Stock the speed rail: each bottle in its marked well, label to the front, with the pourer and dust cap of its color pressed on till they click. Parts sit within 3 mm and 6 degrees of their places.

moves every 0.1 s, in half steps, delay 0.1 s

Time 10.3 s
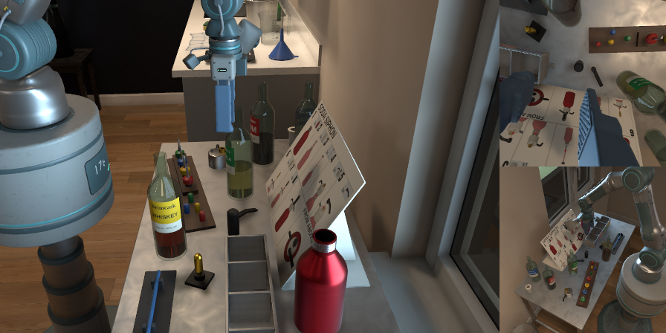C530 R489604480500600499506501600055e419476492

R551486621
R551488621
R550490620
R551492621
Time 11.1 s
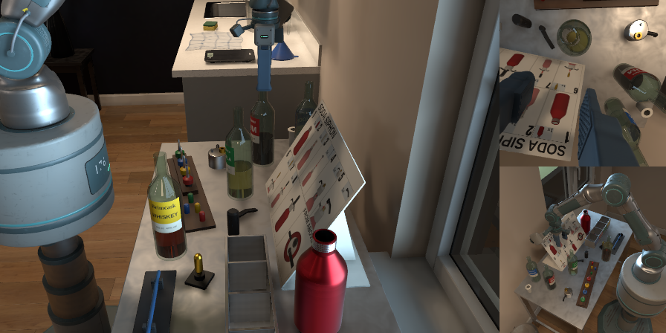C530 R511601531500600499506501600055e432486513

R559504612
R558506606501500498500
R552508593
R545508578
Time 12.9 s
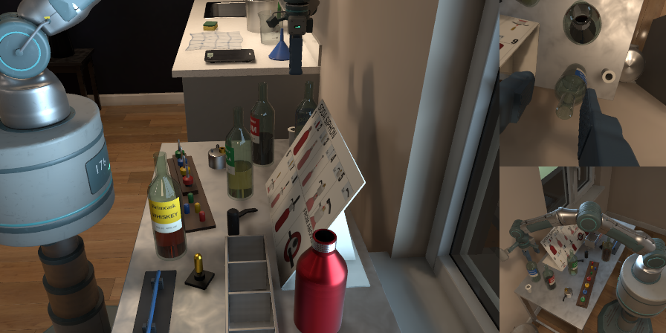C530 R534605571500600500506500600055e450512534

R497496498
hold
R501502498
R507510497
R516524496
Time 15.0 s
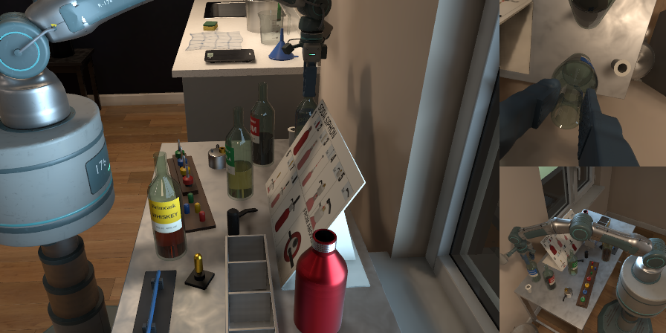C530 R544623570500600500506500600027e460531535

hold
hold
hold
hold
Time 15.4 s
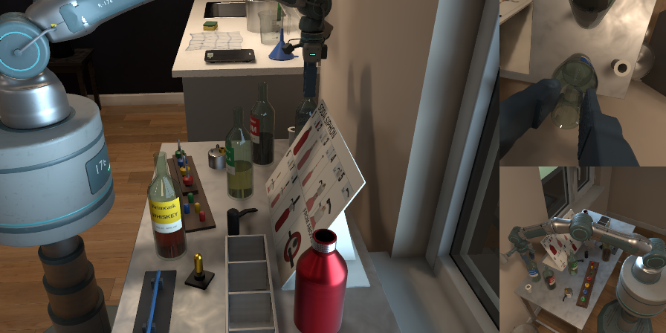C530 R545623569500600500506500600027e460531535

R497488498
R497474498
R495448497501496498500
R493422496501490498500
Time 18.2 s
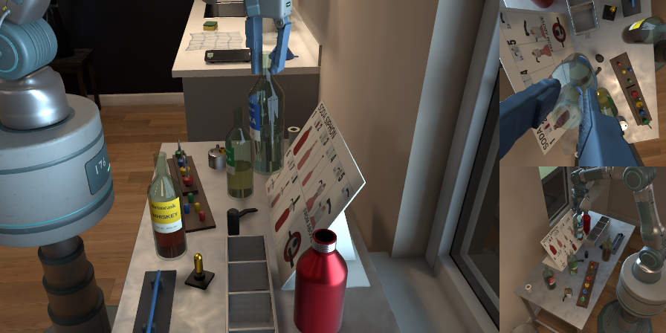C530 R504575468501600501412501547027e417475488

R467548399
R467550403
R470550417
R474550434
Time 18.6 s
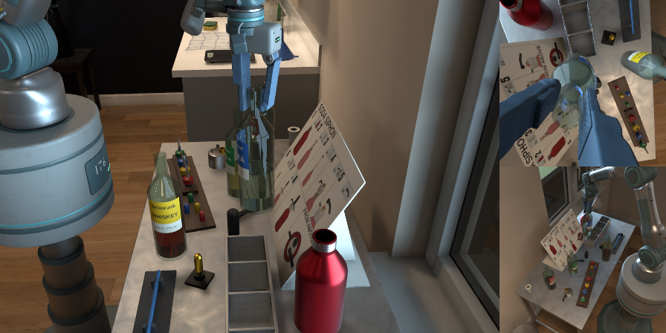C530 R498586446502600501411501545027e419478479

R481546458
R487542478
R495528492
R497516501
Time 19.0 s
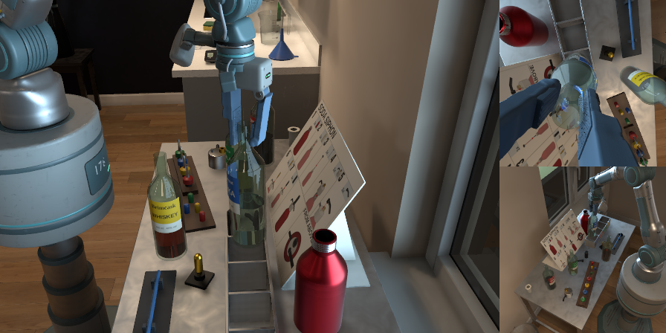C530 R494597436501600500411501545027e422481473

R498504503500500500500
R498496503
hold
hold
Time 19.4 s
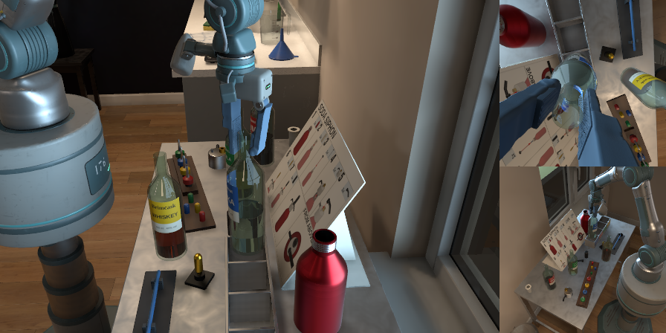C530 R494600435501600501411500545027e423482472

hold
hold
R497494505
R499494506
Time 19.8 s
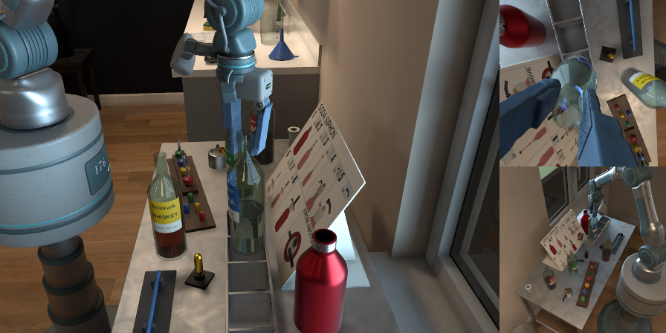C530 R494600435501600501411500545027e423482472

R499492506
hold
hold
hold
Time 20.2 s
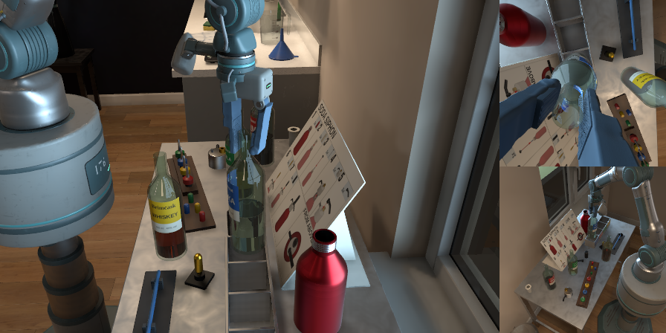C530 R494600436501600501411500545027e423482472

R497498505500502500500
R498504508499504502500
R499510506499504502500
R498512503
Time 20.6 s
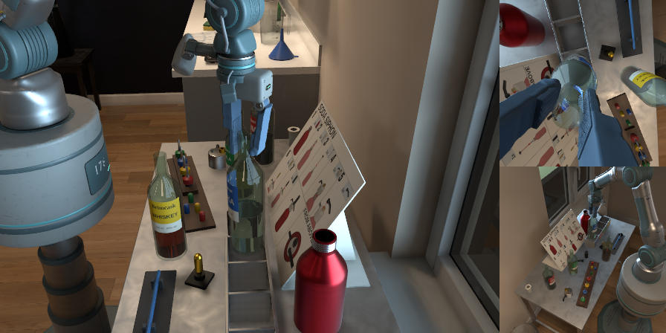C530 R494601436500600500412500547027e424483472

R496512502
R496514502
R498526503
R498540503
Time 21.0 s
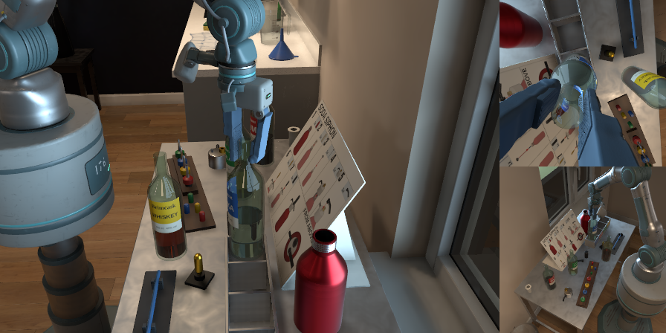C530 R494605437500600500412500548027e426484471

R496546502
R496544502
R496536502
R498528503
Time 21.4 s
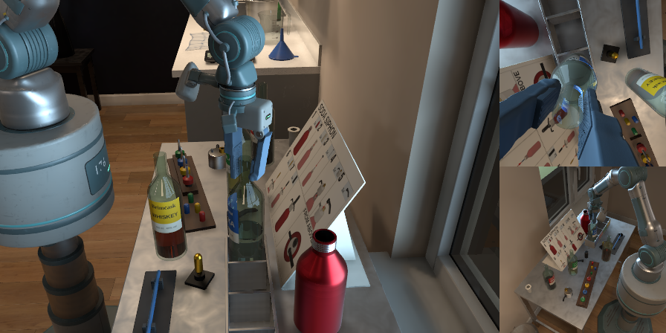C530 R494616437500600500412500548027e430488469

R498516503
R498506503
R497498501
hold
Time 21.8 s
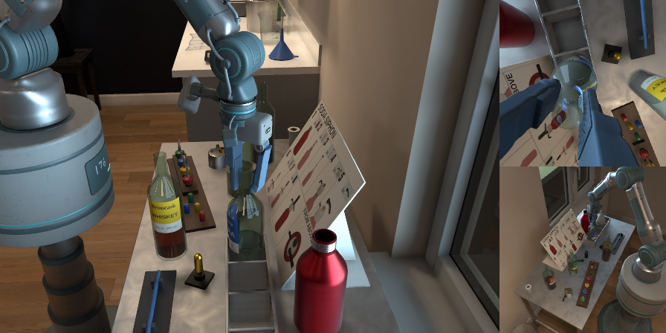C530 R494621437499600500412499548027e433491468

hold
hold
R498498503
R498502503500500500506
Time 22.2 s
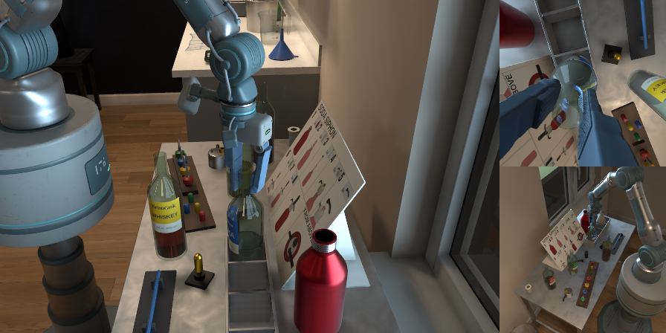C530 R494622437499600500412499548027e433491468

R498502503
R499502502500500500518
hold
hold
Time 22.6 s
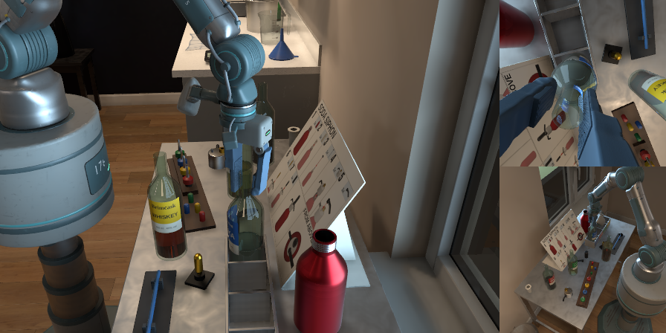C530 R494622437499600500412499548041e434491467

hold
R496498502
R493494503
R492488505
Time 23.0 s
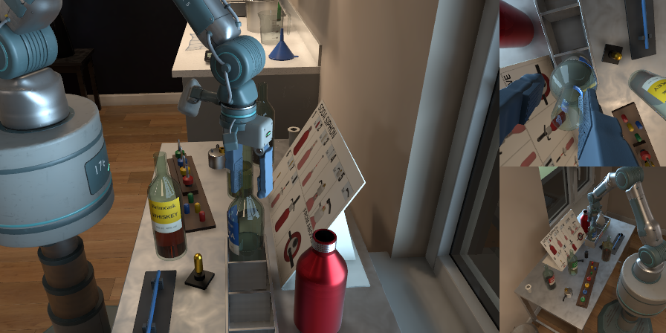C530 R494623437499600501412499548045e434492467

R492482505
R495472504
R498454503
R500432504
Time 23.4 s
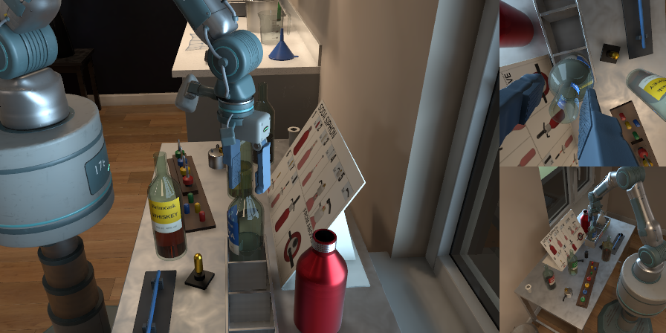C530 R493620437499600500412499548045e432489468

R500410516
R498396534500500500510
R501396561
R504404584500498500500
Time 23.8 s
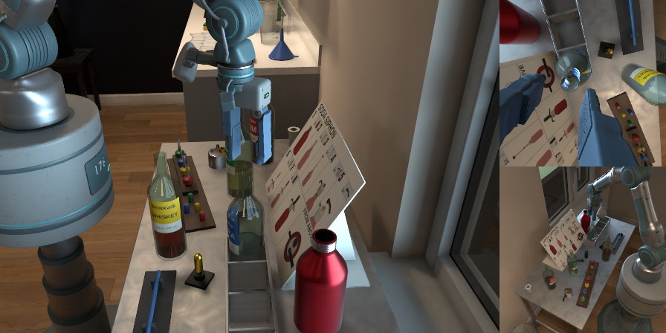C530 R494603440500600500412500547048e424482474

R506420604500496500500
R505434612500496500500
R505450621500496500500
R507464625500494500500
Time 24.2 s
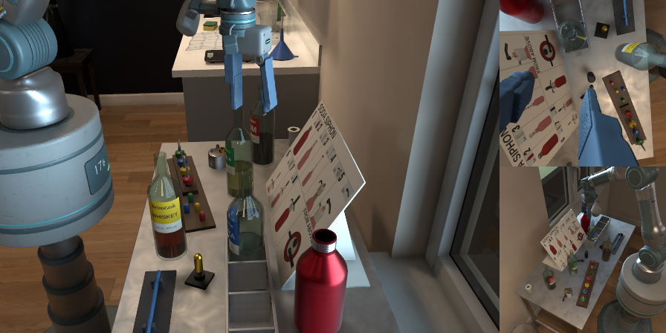C530 R495586460500600500411500546055e415475485

R505482629502494501500
R504496630503494499500
R504508630
R504518630501496498500
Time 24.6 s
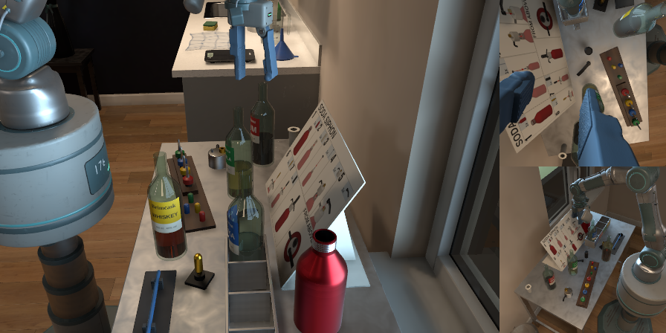C530 R497581487500600500409500542055e412473495

R505528629501496498500
R504536626503496499500
R505540624
R505542624
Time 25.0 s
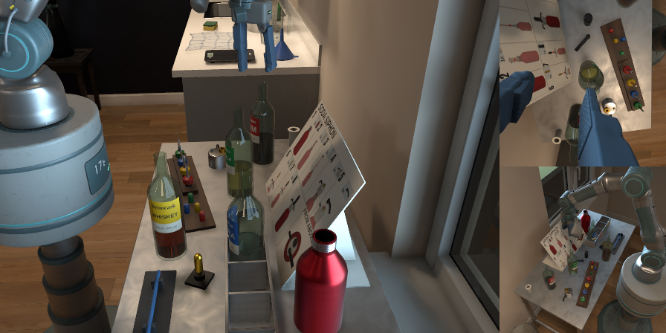C530 R498586513500600499408501540055e416474504

R505544621
R504544614
R505540601
R504536584
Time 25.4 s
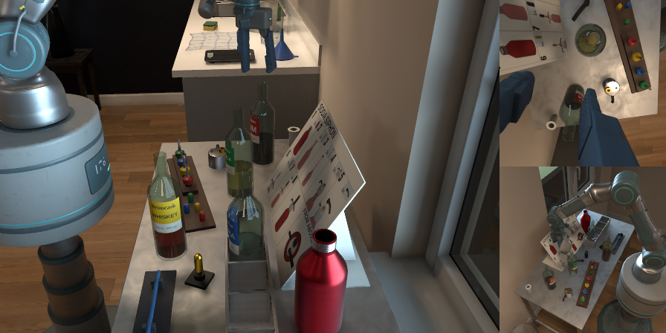C530 R499595539500600499408500540055e423479515

R503530565
R503524550
R501518533
R500512519
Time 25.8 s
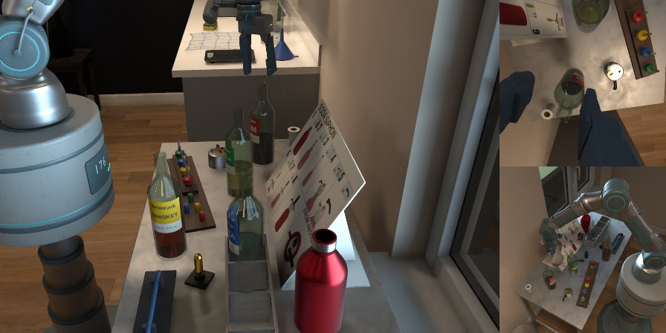C530 R501602554500600500408500540055e427484523

hold
hold
hold
hold
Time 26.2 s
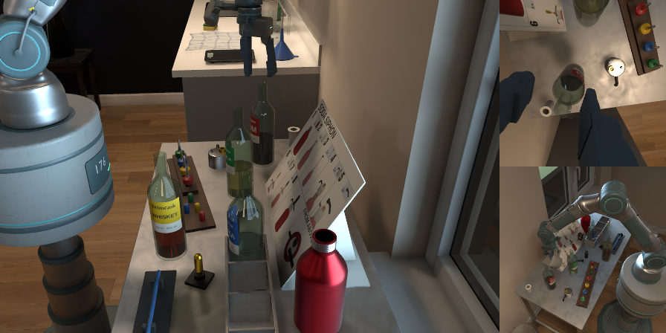C530 R501604556500600500408500540055e429485524

hold
R498498496
R497498493
hold
hold
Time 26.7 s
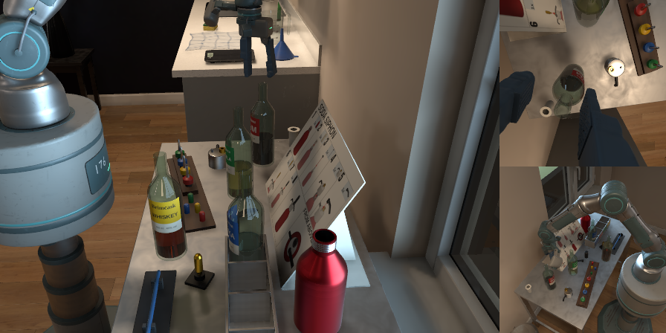C530 R501604556500600500408500540055e428485524

hold
R501504503
R504514509
R509530520
R512542526
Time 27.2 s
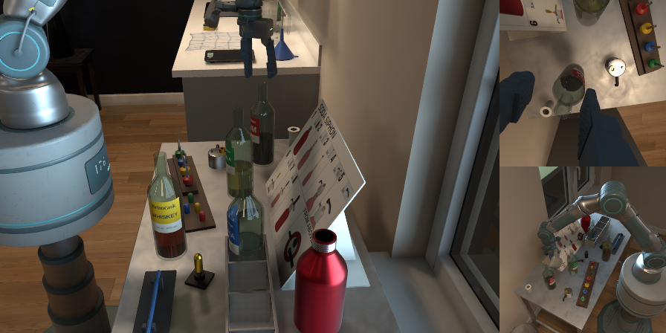C530 R501605557500600500408500540055e430486525

R516552533
R516554533500498500500
R514548527
R510540518
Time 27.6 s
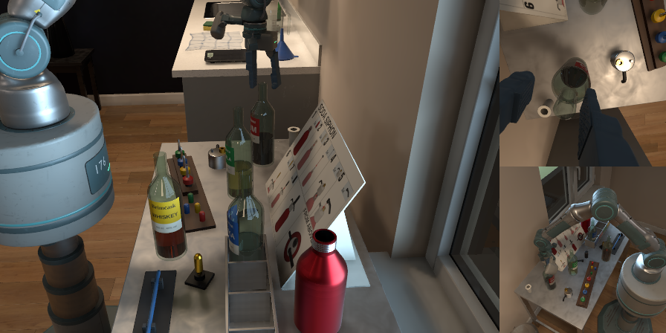C530 R505616564500600500408500539055e436494530

R506526506
R503516499
hold
R499500497
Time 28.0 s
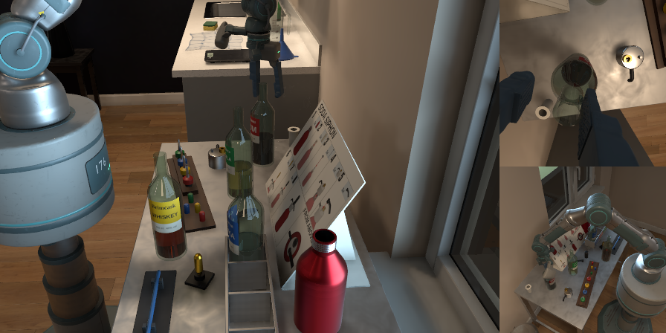C530 R507623566500600500408500539055e440499533

hold
R499498497500500500460
R498498499500500500460
R497498498501500498460
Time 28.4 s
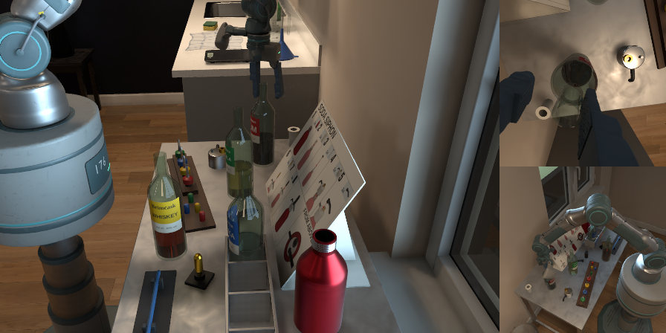C530 R507623566500600500408500539055e440499533

R497498498501500498460
R498496496500500500466
R499496497
hold
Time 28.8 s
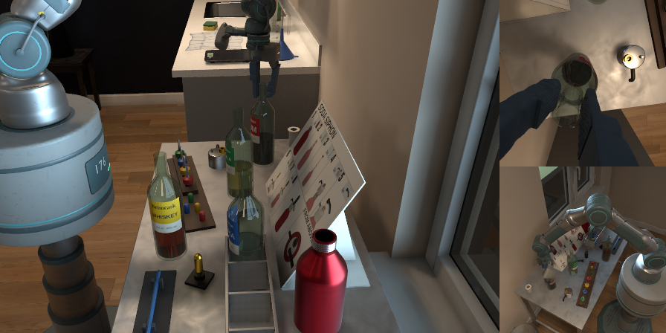C530 R507623566500600500408500539027e440499533

hold
R498488499
R498474499
R499448497
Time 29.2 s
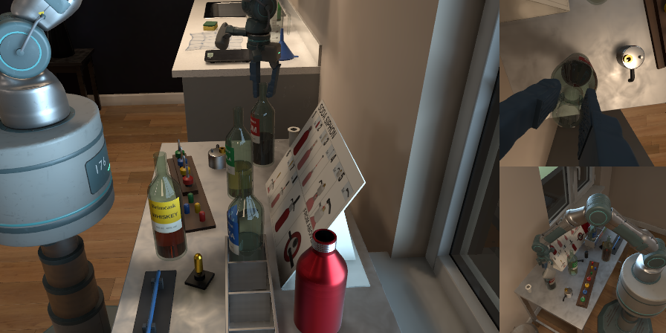C530 R507623566499600500408499539027e440499533

R499424495
R501398487
R502386478
R505382468
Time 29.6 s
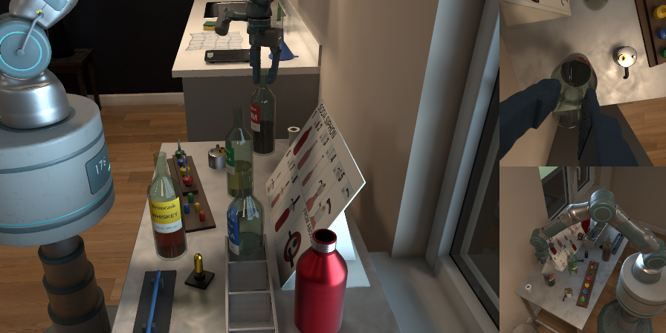C530 R507610565499600500408499539027e435493530

R508386456
R512390444499502497500
R512396433
R514404422
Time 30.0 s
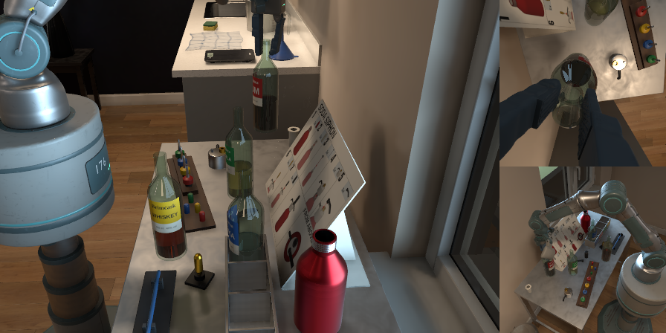C530 R509587557499600500408499539027e428485523

R513412415
R514420406
R514428401
R513438396
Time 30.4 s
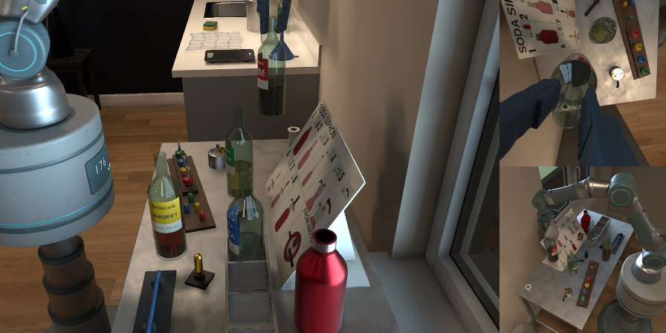C530 R512569540499600500408499539027e424480514

R513444392
R513452389
R512456386
R510464385498502499500
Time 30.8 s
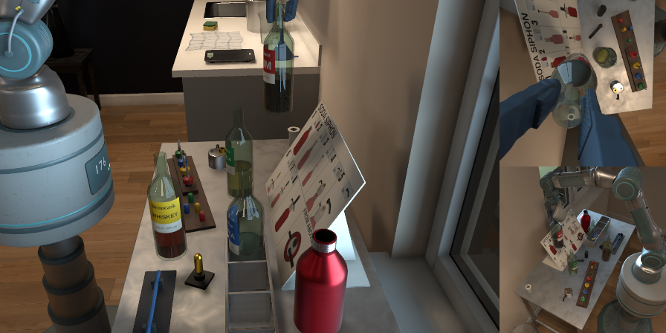C530 R515558517500600501408499539027e422478505

R508468384498504499500
R507474383498504499500
R503478381498504499500
R501484382500506500500
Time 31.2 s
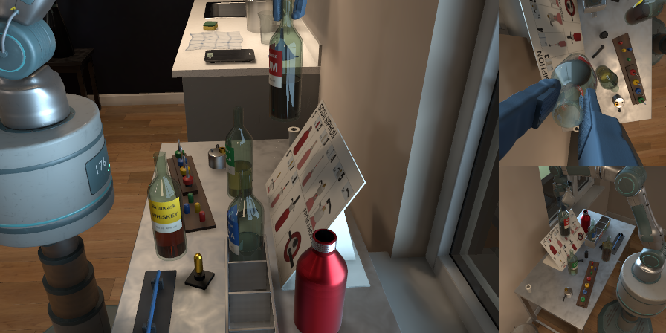C530 R517553493500600501409499541027e423478497

R498490382
R497496384498504499500
R492502384498504499500
R490508384498504499500
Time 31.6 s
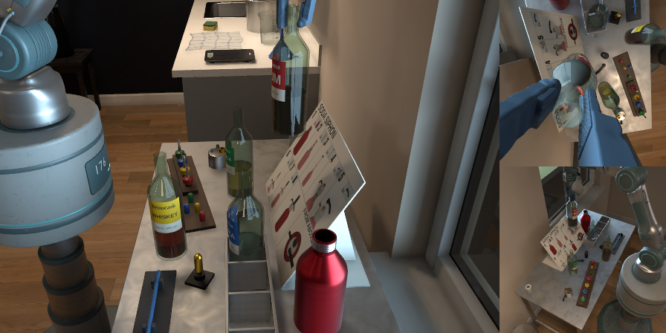C530 R517552468499600501410499544027e425480487

R487514385498504499500
R482522389498504499500
R477528393498504499500
R471540399500504500500
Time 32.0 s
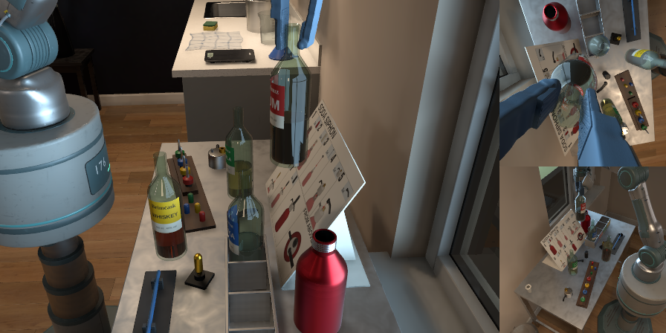C530 R515556443500600501411499546027e426483477

R466550405499504502500
R459562420499504502500
R453572435498504499500
R448582455500504500500
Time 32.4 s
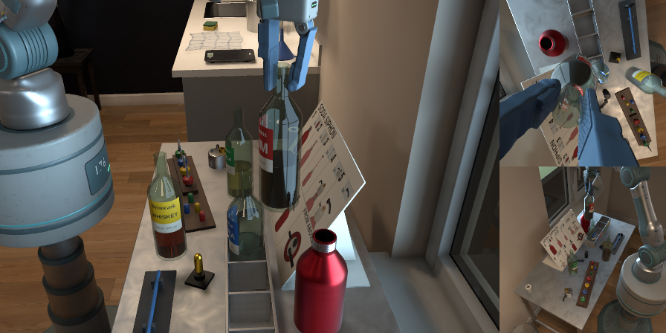C530 R509568423500600501413499549027e426486468

R446586470
R453584486501504503500
R463576496
R475562504
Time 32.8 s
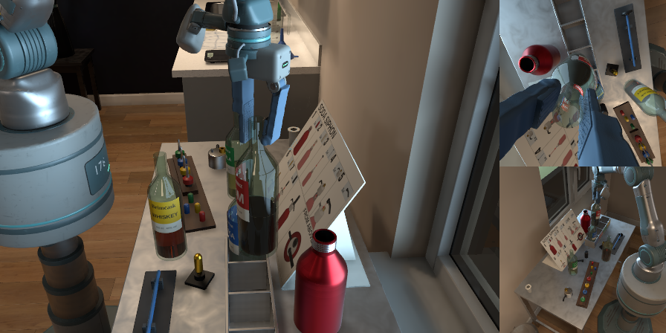C530 R498587415500600501414500551027e424486464

R485548505
R493530503
R496514502
R496502502
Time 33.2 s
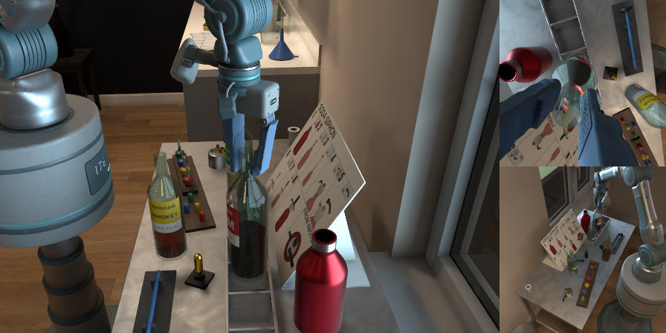C530 R495599415499600501414499552027e426488462

hold
hold
hold
hold
